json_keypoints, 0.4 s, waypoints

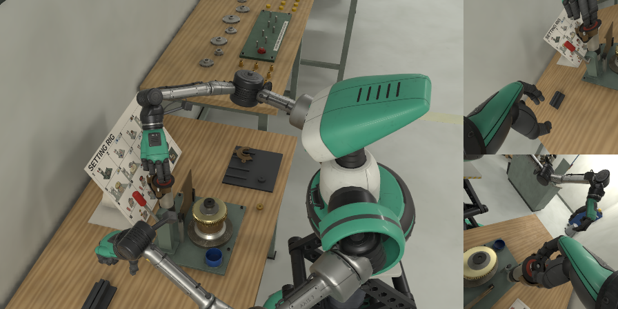R 539 -106 311, 0 0 -100, -17 99 0, 22, tips 15 27 125, 24 64 125, 6 65 125, -10 40 66, -22 39 59. L 601 204 312, 0 1 -100, -71 70 0, 45, tips 15 -17 124, 23 -77 125, 6 -77 125, -10 -40 66, -21 -39 60. Base. Camera 350 922 1321, 0 -74 -67, -100 0 1
{"right": {"points": [539.6, -106.7, 430.6, 543.0, -127.1, 310.6, 535.9, -85.5, 310.7], "thumb": [15.2, 27.5, 125.0], "index": [23.9, 64.4, 125.4], "middle": [6.2, 64.9, 125.4], "ring": [-9.9, 39.8, 66.0], "little": [-21.8, 39.1, 59.2]}, "left": {"points": [600.9, 202.9, 431.6, 577.8, 226.4, 311.7, 624.2, 180.7, 311.5], "thumb": [15.2, -17.0, 124.1], "index": [23.5, -77.1, 125.1], "middle": [6.4, -77.1, 125.2], "ring": [-10.0, -40.1, 65.8], "little": [-21.3, -39.2, 59.7]}, "base": [0.0, 0.0, 0.000]}

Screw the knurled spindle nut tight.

{"right": {"points": [538.4, -107.2, 430.7, 532.3, -118.5, 310.7, 544.1, -96.2, 310.7], "thumb": [15.9, 43.8, 120.3], "index": [22.9, 58.4, 124.0], "middle": [6.2, 59.1, 122.9], "ring": [-9.9, 40.3, 61.4], "little": [-20.2, 39.1, 55.1]}, "left": {"points": [599.5, 202.2, 432.0, 576.4, 225.8, 312.1, 623.0, 179.8, 311.9], "thumb": [15.3, -16.7, 124.1], "index": [23.4, -77.3, 125.0], "middle": [6.3, -77.2, 125.3], "ring": [-10.1, -40.1, 65.9], "little": [-20.8, -39.4, 59.9]}}
